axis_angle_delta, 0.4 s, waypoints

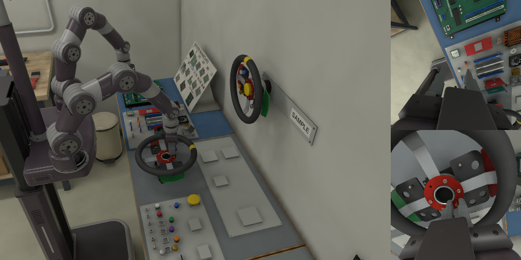R 472 -77 967, 1 1 -100, 20 98 1, 15. L 334 393 1063, 1 0 -100, 87 -50 1, 46. Base. Camera 247 -1178 1951, 23 76 -61, 96 -28 2

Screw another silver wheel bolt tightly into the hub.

right position: 0.0 0.0 -0.1; rotation: 0.00 0.00 1.00 13.0
left position: 0.0 0.0 0.0; rotation: 1.00 -0.06 0.03 0.1
base: 0.0 0.0 0.0
